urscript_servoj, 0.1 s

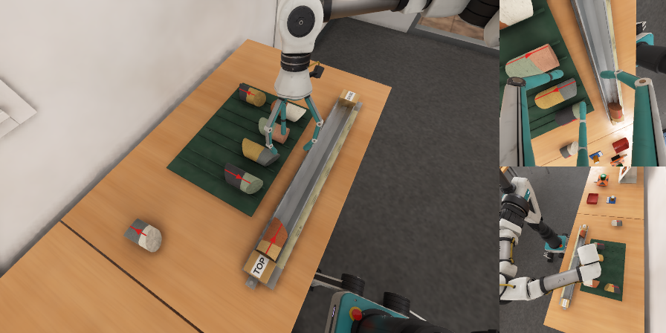R joints 124 69 -121 95 -67 84 80, 497 -327 85, -14 23 -96, -49 83 27, 85, tips 0 -52 199, 41 24 199, -41 24 199. Torso joints 231. Base. Camera 445 49 584, 21 -46 -86, -92 -39 -1
servoj([2.1599, 1.2116, -2.1188, 1.6527, -1.1690, 1.4713, 1.3889])
rq_move(131)
set_thumb([0.000, -0.052, 0.199])
set_index([0.041, 0.024, 0.199])
set_middle([-0.041, 0.024, 0.199])
set_torso([0.231])
set_base([0.000, 0.000, 0.0000])

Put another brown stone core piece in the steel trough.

servoj([2.1429, 1.3166, -2.1042, 1.4449, -1.1270, 1.5116, 1.4029])
rq_move(132)
set_base([0.000, 0.000, -0.0001])
